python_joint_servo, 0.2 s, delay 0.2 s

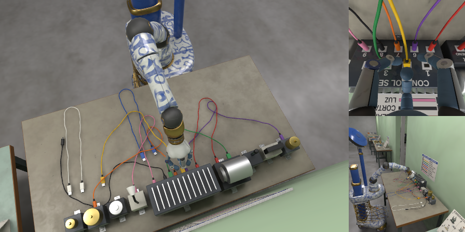R joints 40 35 40 86 -29 34 -52, 691 -110 101, 55 -1 -83, 42 87 27, 34, tips 0 -20 142, 30 17 147, 18 -10 95. Torso joints 401. Base. Camera 861 -229 1086, -37 16 -92, 34 94 2
arm.servo_j([0.691, 0.604, 0.701, 1.507, -0.499, 0.598, -0.909])
arm.gripper.move(0.034)
arm.move_thumb(0.000, -0.020, 0.142)
arm.move_index(0.030, 0.017, 0.147)
arm.move_middle(0.018, -0.010, 0.095)
torso.move(0.401)
base.move(0.000, 0.000, 0.000)

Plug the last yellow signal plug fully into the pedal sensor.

arm.servo_j([0.774, 0.510, 0.758, 1.590, -0.439, 0.608, -0.944])
